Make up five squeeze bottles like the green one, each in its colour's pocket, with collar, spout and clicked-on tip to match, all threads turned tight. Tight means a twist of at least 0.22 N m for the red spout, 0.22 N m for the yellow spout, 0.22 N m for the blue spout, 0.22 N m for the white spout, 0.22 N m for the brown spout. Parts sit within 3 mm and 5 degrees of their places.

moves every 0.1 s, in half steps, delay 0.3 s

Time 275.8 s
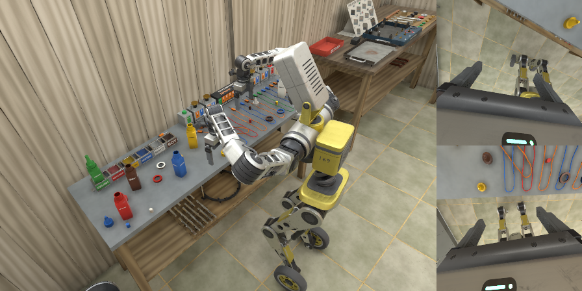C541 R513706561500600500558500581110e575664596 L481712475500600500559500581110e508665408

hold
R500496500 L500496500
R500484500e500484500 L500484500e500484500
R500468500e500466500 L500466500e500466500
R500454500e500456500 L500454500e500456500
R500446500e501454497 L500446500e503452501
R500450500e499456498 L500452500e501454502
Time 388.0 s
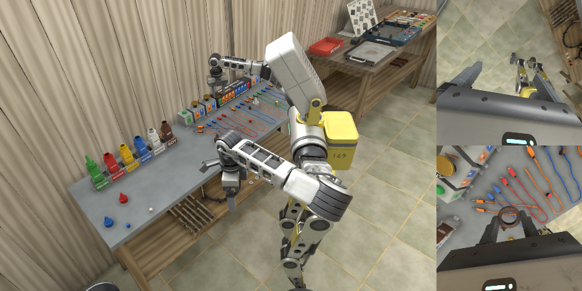C541 R478724612501600499597500523045e547681595 L495687400500600500512500599110e551640354

B504500504
B515500516
B530501533
R492504498 B544502548
R491504496 L494504497 B554503558
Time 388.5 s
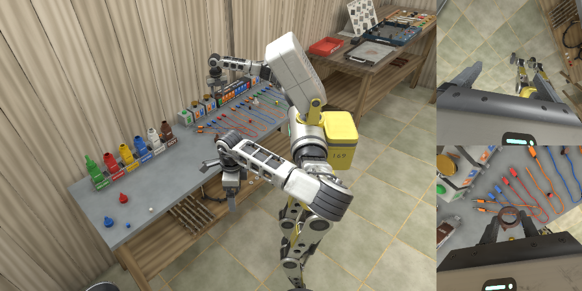C541 R476724612500600499597500524045e546682595 L495687399499600500511500599110e551640354

B557503562
R499498498 B555503560
B547502551
R503498501501500502500 B535501539
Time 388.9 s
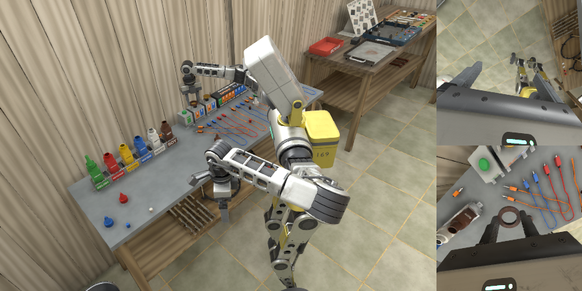C541 R436724595501600499593500538045e513682590 L487687388500600500496500600110e549641352

B520501522
R506498503
R507498505 L504496503
hold
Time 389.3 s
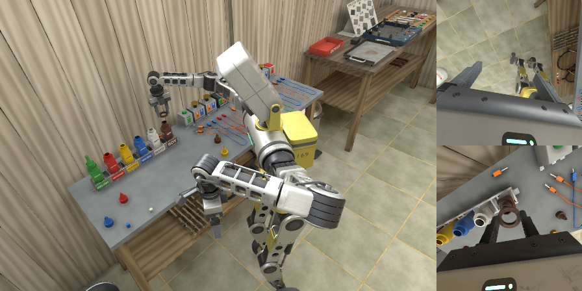C541 R400724574501600500586499551045e474682579 L480688376500600500482500598110e547641350

L498500501
hold
hold
hold
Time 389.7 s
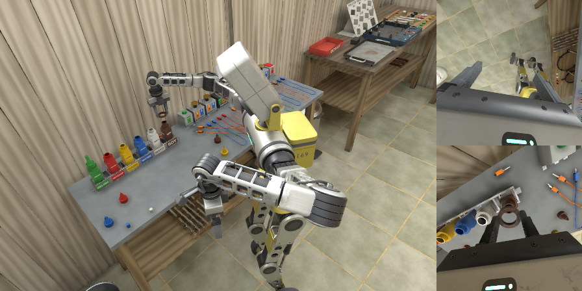C541 R401724575500600500586500551045e472682579 L480687376500600500482500598110e547640350

R500504500500494500500
R500508500500488500500
R501512502500480500500
R501514502500474500500
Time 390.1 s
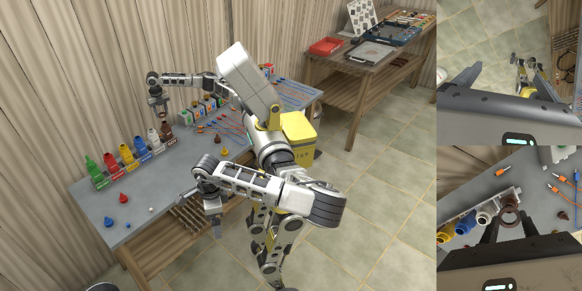C541 R401724574500600500585500552045e472682579 L480687376500600500482500598110e547640350

R500514500500474500500
R500514500500478500500
R500514500500486500500
R500514500
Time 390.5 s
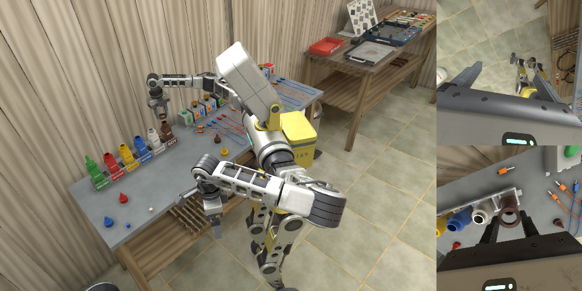C541 R401727575500600500577500564045e472682579 L480687376500600500482500598110e547640350

R500510500
hold
hold
hold
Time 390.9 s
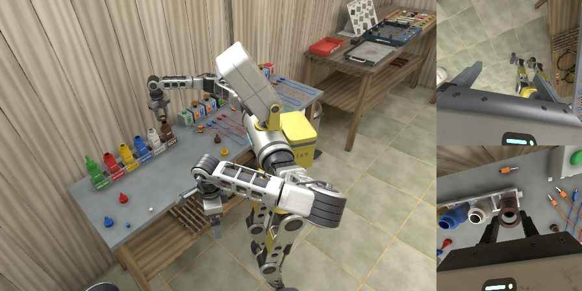C541 R401730575500600500571500571045e472684579 L480687376500600500482500598110e547640350

hold
hold
hold
R503500501
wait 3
R499510498
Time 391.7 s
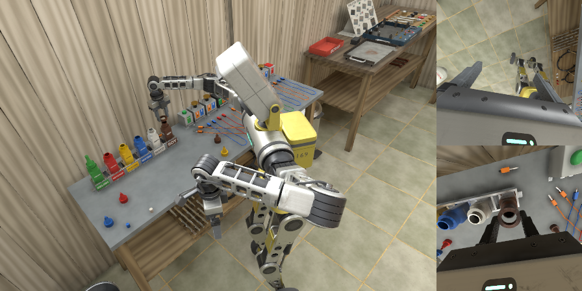C541 R401730575500600500571500570045e473684579 L480687376500600500482500598110e547640350

R501522497
R502532499
R501536502
R500534500
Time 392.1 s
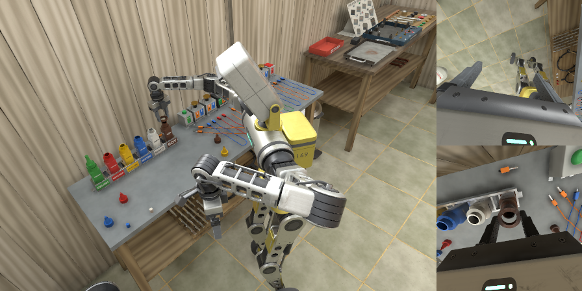C541 R401732574500600500571500570045e473684579 L480687376500600500482500598110e547640350

R500526500
R500520500
R500514500498498501500
hold
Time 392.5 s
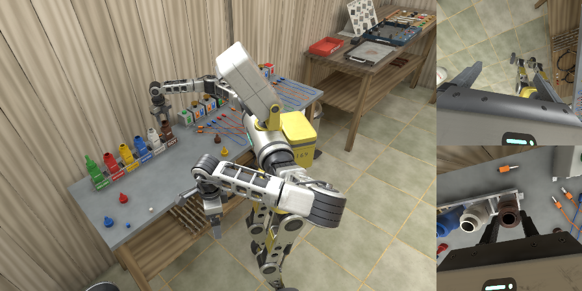C541 R401739575500600500571500570045e473686580 L480687376500600500482500598110e547640350

R500502500500500500500
hold
hold
R500502500500500500514
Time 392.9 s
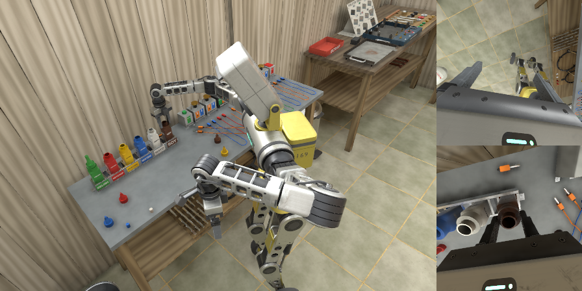C541 R401741575500600499570501571045e473687580 L480687376500600500482500598110e547640350

hold
hold
hold
R500498500
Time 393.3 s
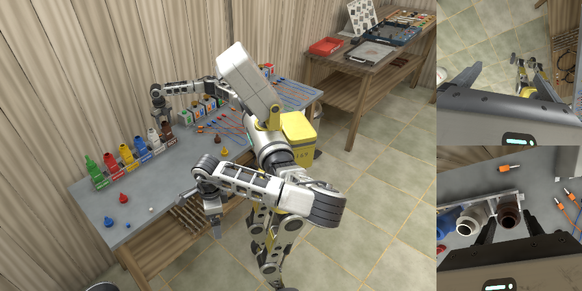C541 R401741575500600500571500571059e473687580 L480687376500600500482500598110e547640350

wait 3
R500484500
R503466501
R516444500
R534434500
R564462499500502500500
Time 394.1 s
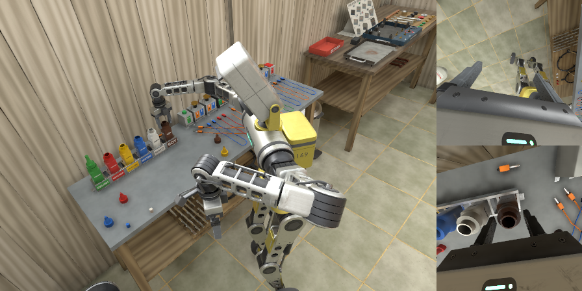C541 R401739575500600500571500571059e474686580 L480687376500600500482500598110e547640350

R588500497
R599526498500502500500
R598536496
R598540496499504498500
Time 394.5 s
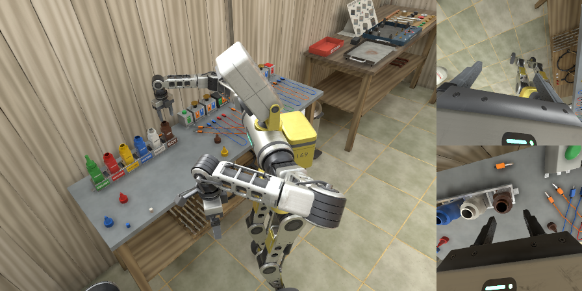C541 R409729574499600500571501571059e480684584 L480687376500600500482500598110e547640350

R598538496
R598538496499502498500e588484518
R598538496499502498500
R598538496
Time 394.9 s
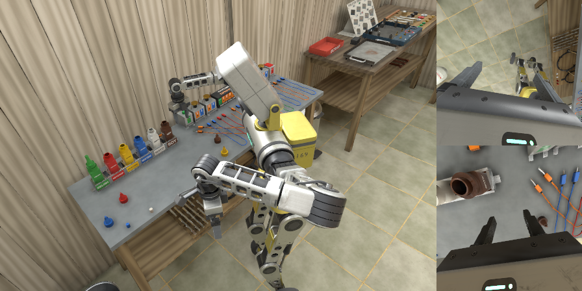C541 R432737574499600500572500569059e505680594 L480687376500600500482500598110e547640350

R597538497499504498500
R592538497e583480493
R588538497500502500500
R571538497
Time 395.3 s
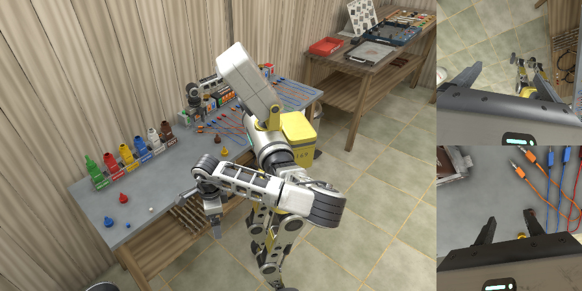C541 R454745573500600500573500568059e523676594 L480687376500600500482500598110e547640350

R549538498
R527532499
R512522500
R504512500
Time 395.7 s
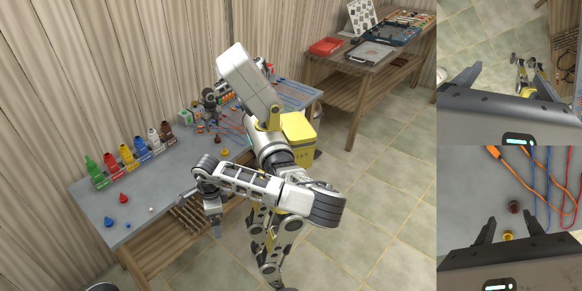C541 R469752572499600500575500567059e534673592 L480687376500600500482500598110e547641350

hold
hold
hold
hold
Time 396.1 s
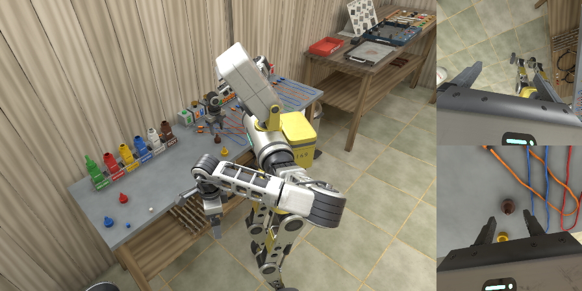C541 R473757572500600500574500567059e536672592 L480687376500600500482500598110e547641350

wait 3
R497512499
R496526500
R496542500
R497552499500502500500
R497554499
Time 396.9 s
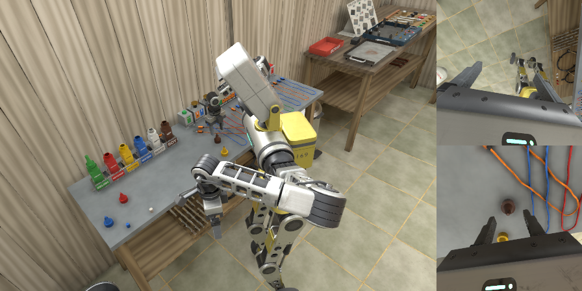C541 R473759572500600500574500567059e534672592 L480687376500600500482500598110e547641350

R500548500e478518505
R500534500e484512504
R500520500e488502502
Re494498501
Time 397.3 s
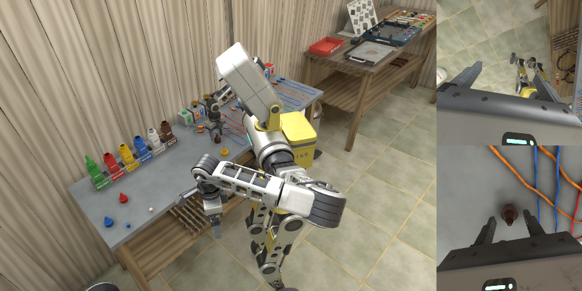C541 R472768572500600500575500566059e528674594 L480687376500600500482500598110e547641350

R500502500
hold
hold
R500500500500500500475
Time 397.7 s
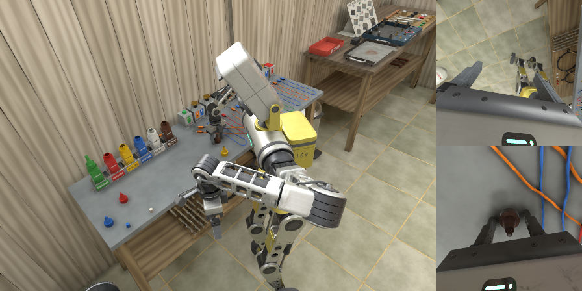C541 R472774572500600500575500566059e526675594 L480688376500600500482500598110e547640350

hold
hold
hold
hold
R500500500500500500492
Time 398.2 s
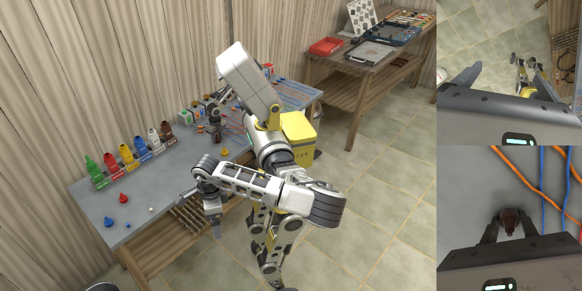C541 R472774572500600500575500566039e526675594 L480687376500600500482500598110e547640350

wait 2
R496482500
R489464501500496500500
R471444502500478500500
R451430502500456500500
R439430501499438498500e481512503
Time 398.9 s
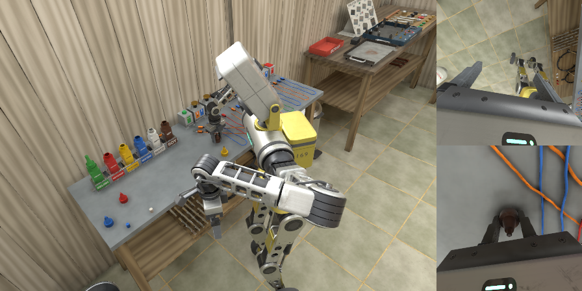C541 R471770572500600500574500567039e527675594 L480687376500600500482500598110e547640350

R437442502499428498500e468518504
R436450503500426500500
R436456503500426500500
R437460502500424500500
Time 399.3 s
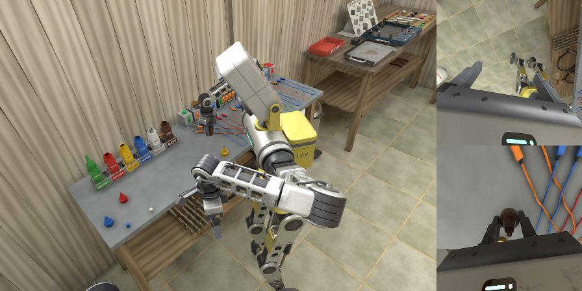C541 R461757572500600500547500588039e526676594 L480687376500600500482500598110e547640350

R439462501500424500500
R440464503501426502500
R440466503501426502500
R440466503500424500500
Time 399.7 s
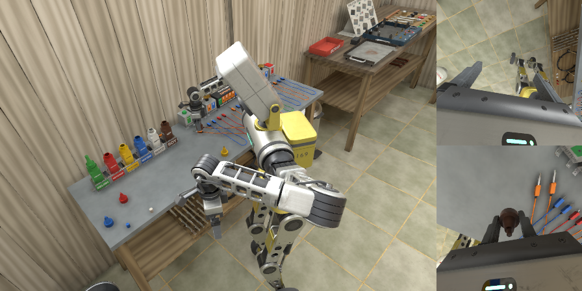C541 R447748573500600500493500600039e516678595 L480687376500600500482500598110e547640350

R439466501500424500500
R439466501500426500500
R437466502500426500500
R436466503500424500500
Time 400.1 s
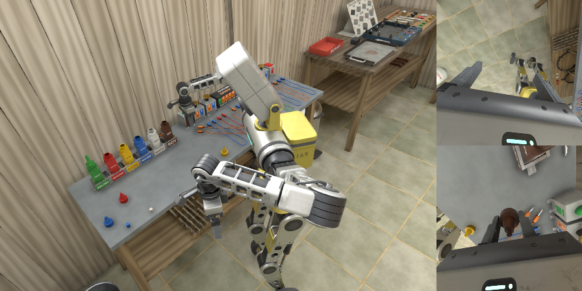C541 R435740574500600500441500581039e505681594 L480687376500600500482500598110e547640350

R434466504501424502500
R429464505501426502500
R427466504500428500500e432494467
R430472502500438500500
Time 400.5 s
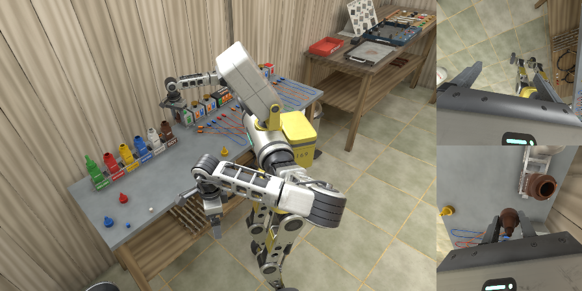C541 R419732574500600499405500531039e489683589 L480687376500600500482500598110e547640349

R439480501501450502500
R458494503501470502500
R476504502501488502500
hold
